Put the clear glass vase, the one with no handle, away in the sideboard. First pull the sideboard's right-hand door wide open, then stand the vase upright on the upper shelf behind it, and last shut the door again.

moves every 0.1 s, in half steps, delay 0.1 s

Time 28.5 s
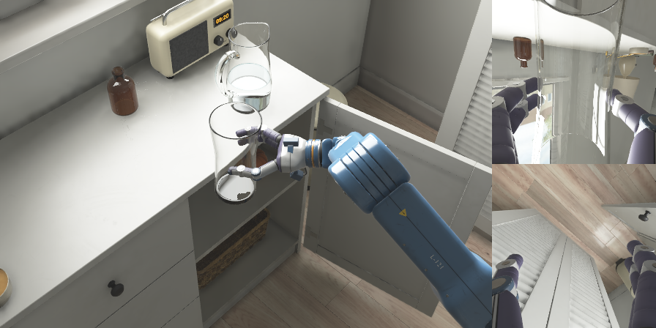C548 R713744501500600500400500501126t500425646i512574647m488574647e712674416 L496743473403518518481500402082t500550645i512452646m488451646e546680397

R501548493e501586534 L499544494e528550542
R502544491e501586534 L499540492e526548538
R502538494e500584533 L499532492e526546535
R503534492e500584533 L499528492e525544533
R502538491e501584531 L499532492e526546535
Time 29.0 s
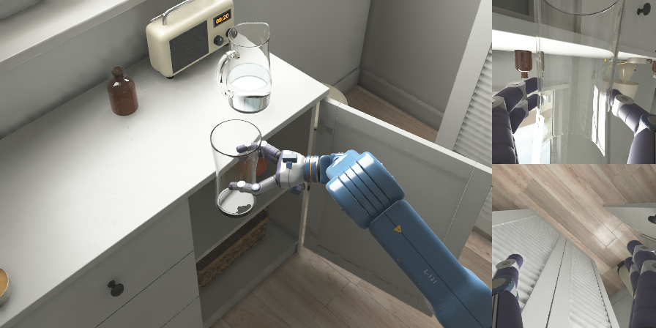C548 R713758501500600500400500501126t500425646i512574647m488574647e712686417 L496757473403518518481500402082t500550645i512452646m488451646e546692398

R501536493e501584531 L499532494e524546534
R499536494e500584533 L499532494e524546534
R501540493e500584533 L499534492e524546534
R502540491e501582531 L499534492e524546534
R502536494e501582531 L498532493e525546533
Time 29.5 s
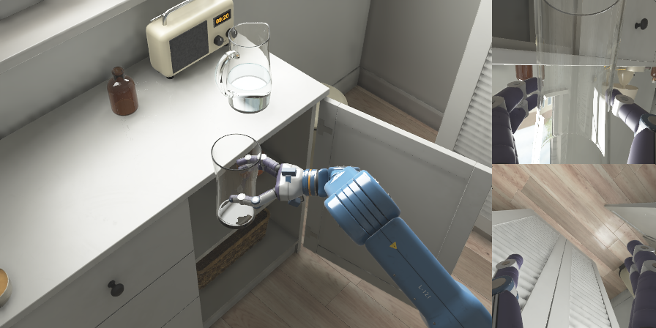C548 R713768501500600500400500501126t500425646i512574647m488574647e712697417 L496767473403518518481500402082t500550645i512452646m488451646e546703398

R502534494e501582531 L499530494e524544531
R502536491e499582530 L501532493e524546531
R501538493e499580530 L501532493e524546531
R501538493e499580530 L498532493e522546533
R501538493e499580530 L499532494e522546533
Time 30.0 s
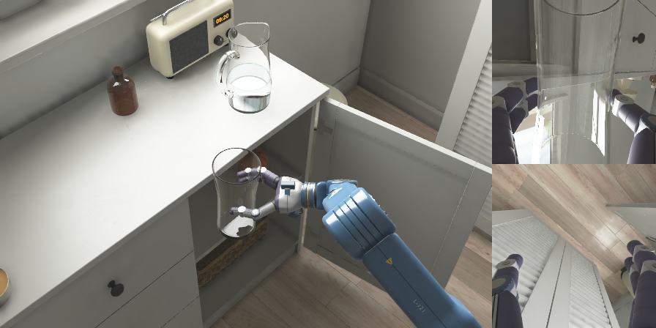C548 R713779501500600500400500501126t500425646i512574647m488574647e712708417 L496778473403518518481500402082t500550645i512452646m488451646e547714398

R501538493e501582528 L501532493e522546530
R502540494e501582528 L501536493e522548530
R502538494e501580528 L498534493e521548532
R501536493e501578528 L499530494e522544530
R501538493e501580528 L499532494e522546530
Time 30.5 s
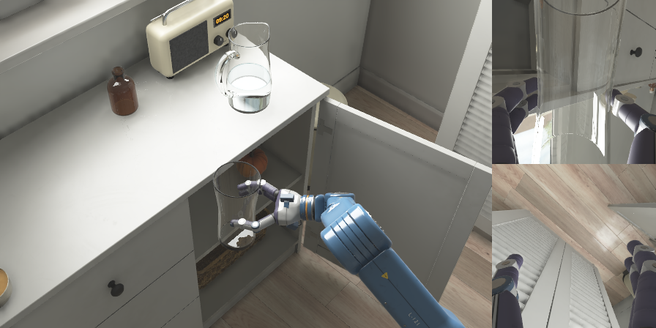C548 R713791501500600500400500501126t500425646i512574647m488574647e712719417 L496790473403518518481500402082t500550645i512452646m488451646e547725398

R501538493e501580528 L499534494e522548530
R502538494e501580528 L499534494e521548529
R501538496e501580528 L499534494e521548529
R501540493e501580528 L499534494e521548529
R501540493e499578527 L499536494e521548529
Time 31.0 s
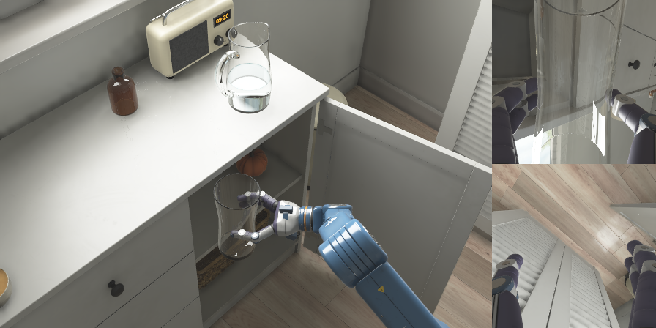C548 R713801501500600500400500501126t500425646i512574647m488574647e712731417 L496800473403518518481500402082t500550645i512452646m488451646e547736398

R501536496e499578527 L501534493e521546529
R501538496e501578528 L501532493e521546529
R501538493e500576526 L499530494e519546528
R501538493e500576526 L499534494e519546528
R502538494e500576526 L499534494e519548528
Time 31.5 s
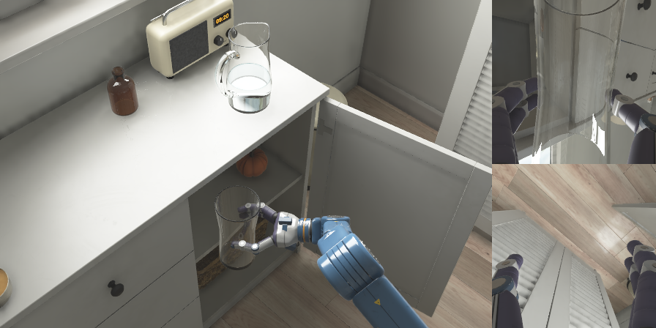C548 R713812501500600500400500501126t500425646i512574647m488574647e712742417 L496811473403518518481500402082t500550645i512452646m488451646e547747399

R501536496e500576526 L501532496e519546528
R501532496e500576526 L501528496e519544525
R499524494e500574523 L499520494e517540521
R501518493e500562523 L499512494e517532521
R502510494e501550524 L499506494e517522526
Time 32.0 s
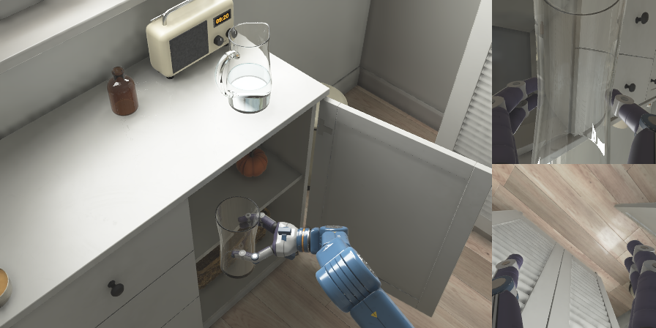C548 R713822501500600500400500501126t500425646i512574647m488574647e712752417 L496821473403518518481500402082t500550645i512452646m488451646e547757398

hold
hold
hold
L493496505500502500500
L488496519500504500500
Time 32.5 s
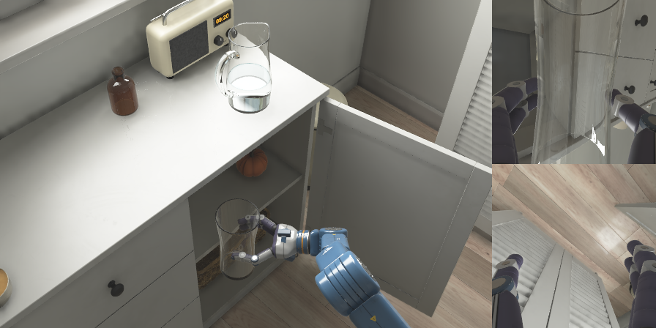C548 R713822501500600500400500501126t500425646i512574647m488574647e712753418 L495821473403518519481500402082t500550645i512452646m488451646e547757398

L478498538502508501500
L470498555502512501500
L460500573500516500500
L455500584500520500500
L452502587500522503500
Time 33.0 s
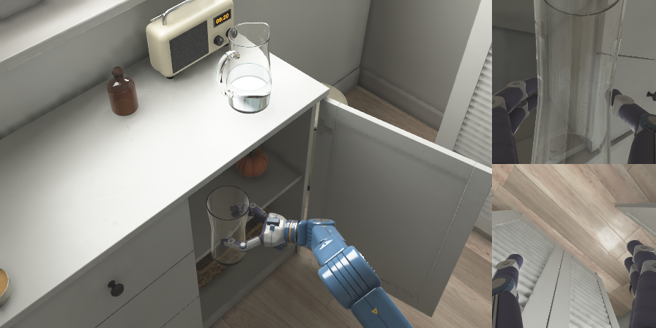C548 R713822501500600500400500501126t500425646i512574647m488574647e712753418 L486823492406518530470500405082t500550645i512452646m488451646e550763407

L449504584502522501500
L450506580500522500500
L453508573500522500500
L463514557502520501500
L473518537502516501500
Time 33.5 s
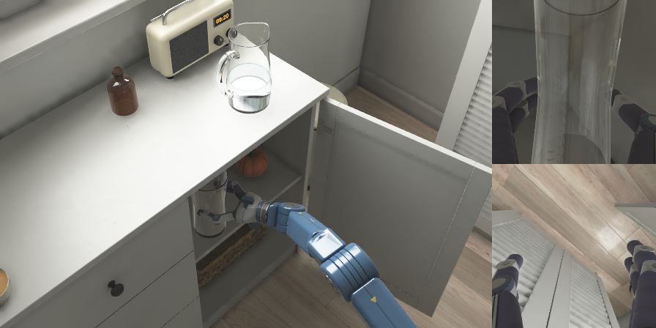C548 R713822501500600500400500501126t500425646i512574647m488574647e712753417 L473826513413518545454500411082t500550645i512452646m488451646e553780418

L486518514
L494514498
L499506492
hold
hold
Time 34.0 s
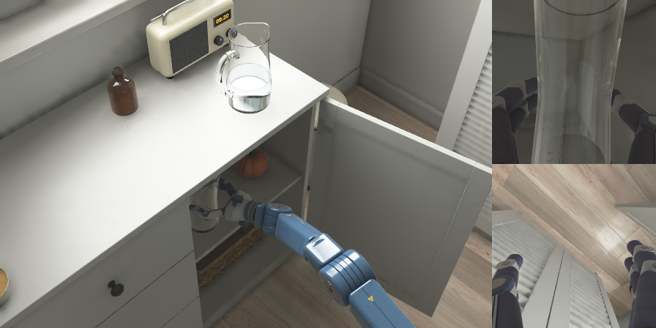C548 R713822501500600500400500501126t500425646i512574647m488574647e712753418 L470832518415518550449500414082t500550645i512452646m488451646e554788421

hold
hold
hold
L501492488
hold
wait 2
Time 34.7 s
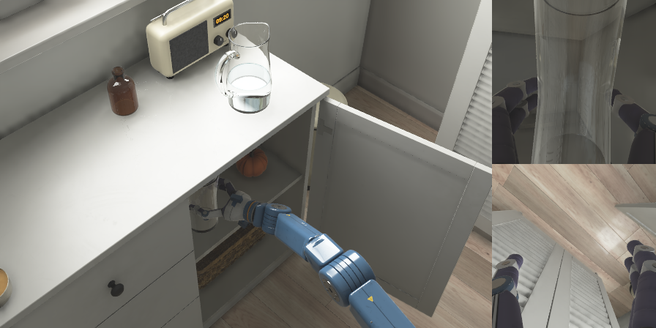C548 R713822501500600500400500501126t500425646i512574647m488574647e712753418 L469832518415518550449500414082t500550645i512452646m488451646e554788421

L503494490
L503500490
L504504488
L504504488
L504502488
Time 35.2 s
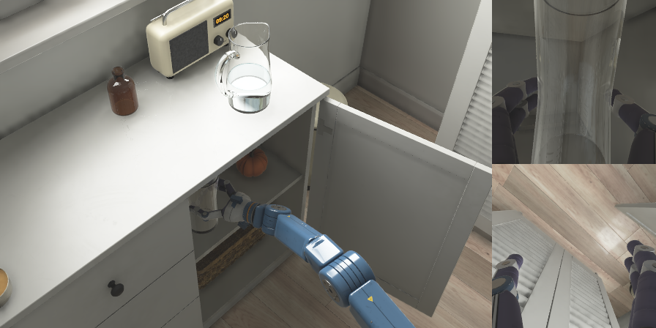C548 R713822501500600500400500501126t500425646i512574647m488574647e712753418 L469834518415518550449500414082t500550645i512452646m488451646e554790421

L504504488
L504492488
hold
hold
hold
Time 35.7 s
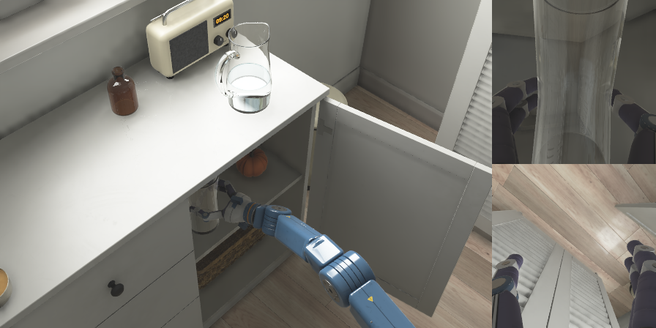C548 R713822501500600500400500501126t500425646i512574647m488574647e712753418 L469834518415518550449500414082t500550645i512452646m488451646e554789421

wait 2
L503496490t500479498i500516499m500516499
Lt500501500i500500501m500500501
Lt500502500i500498500m500498500
Lt500503500i500496500m500496500
Lt500506500i500494500m500494500
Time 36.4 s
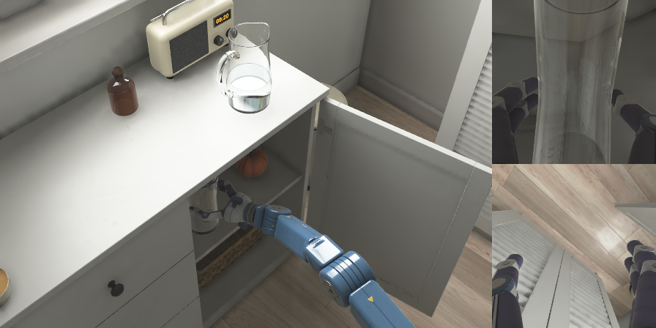C548 R713822501500600500400500501126t500425646i512574647m488574647e712753418 L469834518415517550449500414088t500553645i512449646m488448647e554790421

hold
Lt500502500i500497500m500498500
Lm500501500
L505496487t500509500i500489500m500490500
L514496483t500512500i500488500m500488500
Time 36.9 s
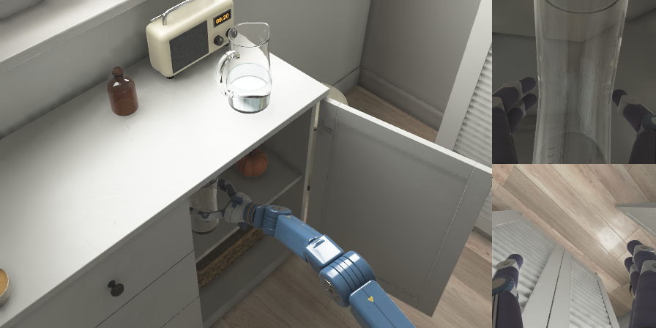C548 R713822501500600500400500501126t500425646i512574647m488574647e712753418 L470834518415517550449500414100t500559646i512442647m488442647e554789421

L527498475t500509500
L539498467
L547496466
L553496465
L546498467500500500500
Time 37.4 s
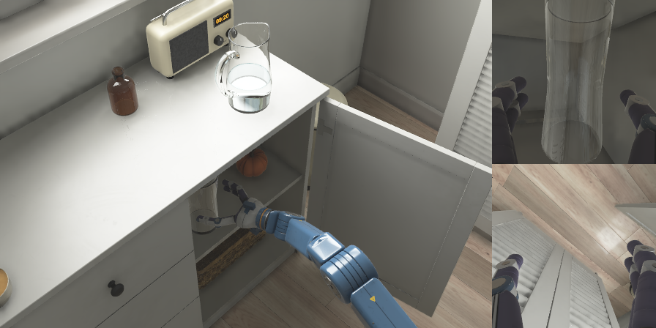C548 R713822501500600500400500501126t500425646i512574647m488574647e712753418 L482833511415517551449500414118t500568645i512433647m488433647e553777416

L533498475
L516498482
hold
L499498494
hold
hold
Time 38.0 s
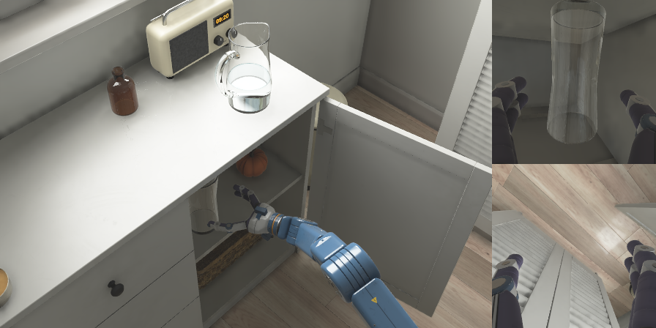C548 R713822501500600500400500501126t500425646i512574647m488574647e712753418 L486833508415517550449500414118t500568645i512433647m488433647e553773415

hold
L499498494
L499500494
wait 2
L499498494
hold
L501496496
L507488498498500499500
L517480501497500498500
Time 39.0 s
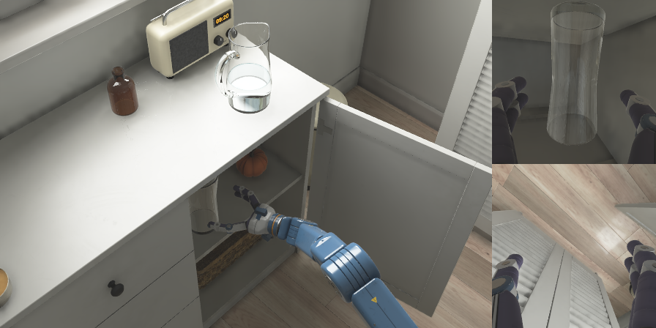C548 R713822501500600500400500501126t500425646i512574647m488574647e712753418 L486833509416518550449500414118t500568645i512433647m488433647e553772414

L531466506497500495500
L546452513496500492500
L559438516495500491500
L570428517495502491500
L573424517495504491500
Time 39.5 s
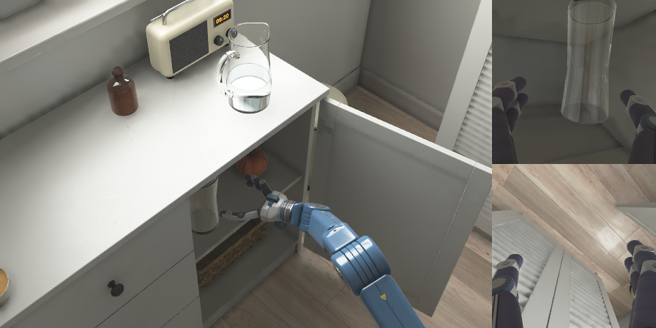C548 R713822501500600500400500501126t500425646i512574647m488574647e712753418 L500820513417526550448500415118t500568645i512433647m488433647e560761413

L574426515493504489500
L576426514493504489500
L576426514495506491500
L574428512496506492500
L575426511496506492500
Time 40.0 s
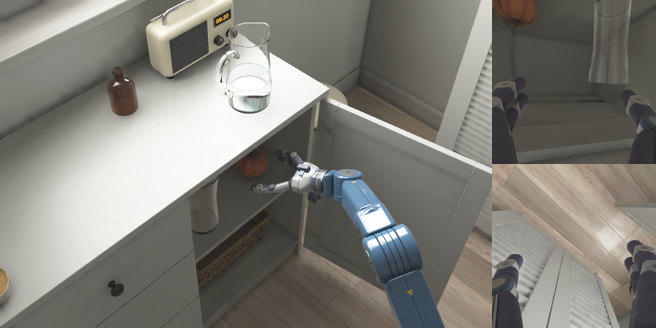C548 R713822501500600500400500501126t500425646i512574647m488574647e712753418 L521800518423536552444500417118t500568645i512433647m488433647e574748410

L578428511496508492500
L578430508497508490500
L581432507496508489500
L582432509496510492500
L585436508496512492500
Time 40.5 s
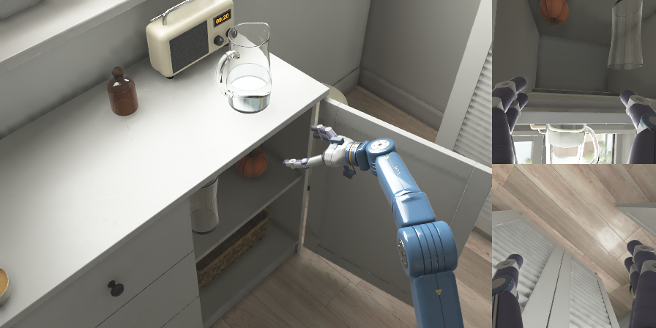C548 R713822501500600500400500501126t500425646i512574647m488574647e712753418 L541783521429543556439502421118t500568645i512433647m488433647e588740406

L583440507497512490500
L588448508495512491500
L589456509493512492500
L582472509493512492500
L569486506492512494500
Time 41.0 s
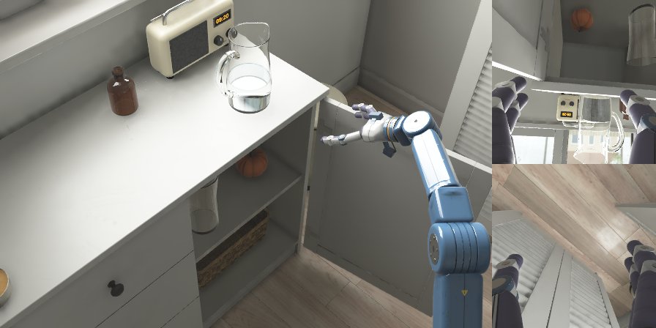C548 R713822501500600500400500501126t500425646i512574647m488574647e712753418 L566769525439551561430503428118t500568645i512433647m488433647e601739405

L552494502494508495500
L531500499495506496500
L514500498
hold
hold
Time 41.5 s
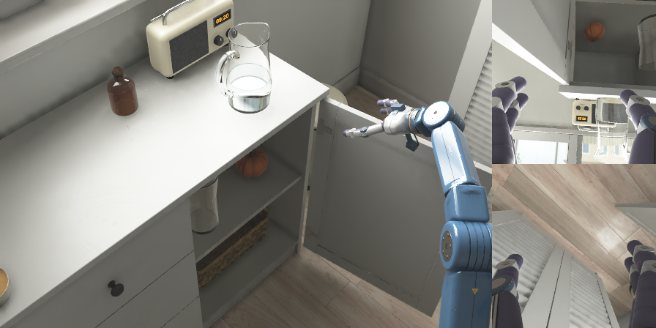C548 R713822501500600500400500501126t500425646i512574647m488574647e712753418 L576768526445556562426502433118t500568645i512433647m488433647e604740406

L511502496497502500500
L524508496494504501500
L538518497488506499500
L548528497484510498500
L545538492481510498500
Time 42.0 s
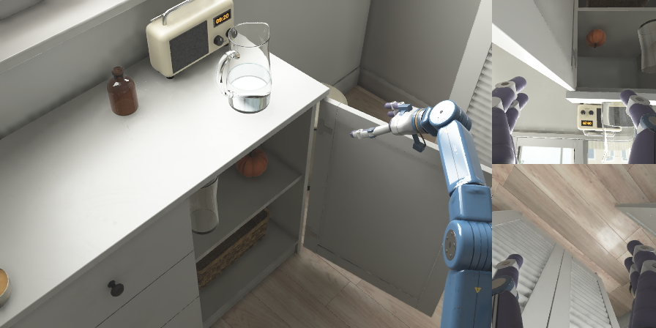C548 R713822501500600500400500501126t500425646i512574647m488574647e712753418 L584772527448561560423497436118t500568645i512433647m488433647e608742408

L534540486480510500500
L522532482482508501500
L510524480483506502500
L496514476483504502500
L482508471483502502500
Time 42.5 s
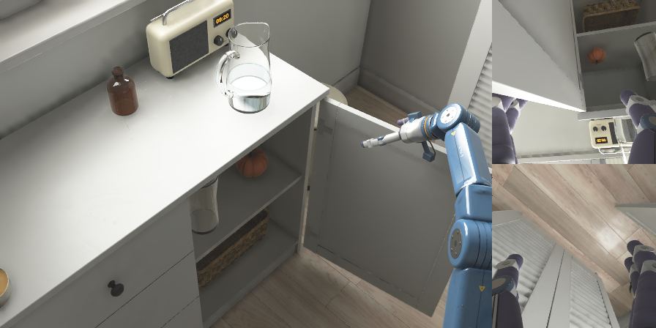C548 R713822501500600500400500501126t500425646i512574647m488574647e712753418 L589780523451570552419485443119t500568645i512433647m488433647e610743409

L468504460485502503500
L455502450482504504500
L442494441479502507500i500502501
L431490438478500508500
L431488436480500510500i500502501
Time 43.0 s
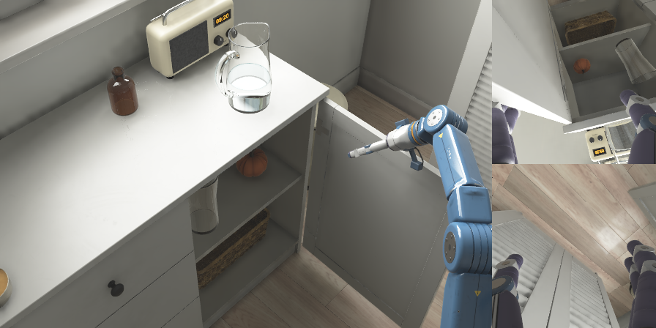C548 R713822501500600500400500501126t500425646i512574647m488574647e712753418 L576780510448576540419472448120t500568645i512431646m488433647e603737403

L431488436480500510500i500503501
L434486438480500510500i500505501
L436488445483500509500
L437490448485498509500i500501500
L436490449485498509500i500499500
